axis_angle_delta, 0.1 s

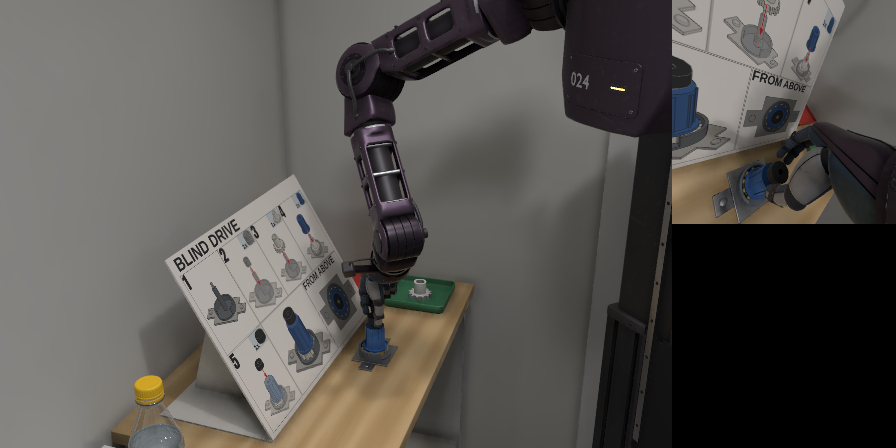R 243 -348 78, 1 0 -100, -18 -98 0, 33, tips 12 17 104, 20 63 105, 5 63 105, -8 35 50, -18 34 46. Base. Camera 727 667 674, -36 -86 -36, -92 39 -2

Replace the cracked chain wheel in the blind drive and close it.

position: 0.2 0.1 0.0; rotation: 0.00 0.00 -1.00 26.0; gripper: 3.3; thumb: 0.0 0.0 0.0; index: 0.0 0.0 0.0; middle: 0.0 -0.1 0.0; ring: 0.0 0.0 0.3; little: 0.0 -0.1 0.2
base: 0.0 0.0 0.0
